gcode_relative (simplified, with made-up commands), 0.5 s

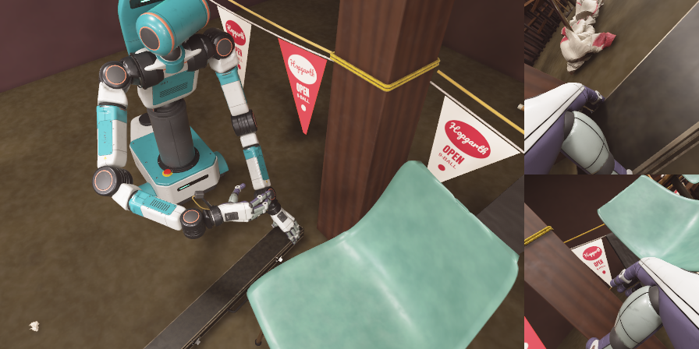R 671 13 590, -45 89 -7, 89 45 11, 80, tips 15 1 122, 21 95 122, 4 96 123, -12 96 119, -28 94 102. L 546 224 53, -7 14 -99, -97 -23 3, 93, tips 16 11 122, 21 -109 117, 4 -103 123, -12 -105 119, -28 -96 101. Camera 1444 -438 1583, -59 37 -72, 55 83 -3

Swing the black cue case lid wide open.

T1 G91 G1 X0.0 Y0.0 Z0.0 A0.0 B0.0 C0.0 S79.4
T2 G91 G1 X2.5 Y-1.3 Z41.7 A2.5 B0.6 C-0.4 S87.2
T2 M100 (thumb) -0.7 1.4 0.8
